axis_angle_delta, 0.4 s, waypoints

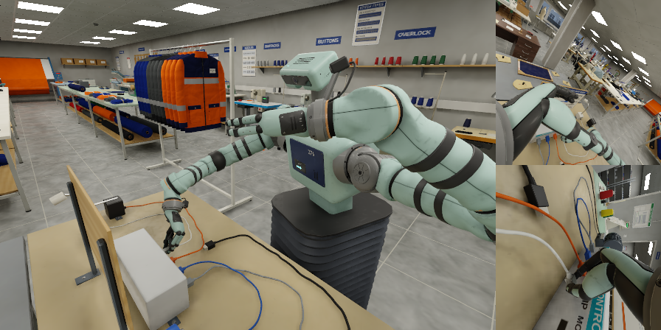R 616 -7 51, 52 18 -84, -33 95 0, 4, tips 13 26 104, 13 47 105, 6 38 53. L 443 228 482, 5 -99 -16, -99 -8 15, 81, tips 13 10 103, 18 -89 104, 3 -89 105. Base. Camera 640 636 565, -39 -85 -36, -91 41 1

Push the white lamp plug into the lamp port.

right position: 1.1 0.2 0.0; rotation: -0.59 0.33 -0.74 0.7; gripper: 0.0; thumb: 0.1 1.2 -0.4; index: 0.2 -1.1 -0.5; middle: 0.0 0.0 0.0
left position: 0.0 0.0 0.0; rotation: 0.93 0.35 -0.06 0.1
base: 0.0 0.0 0.0
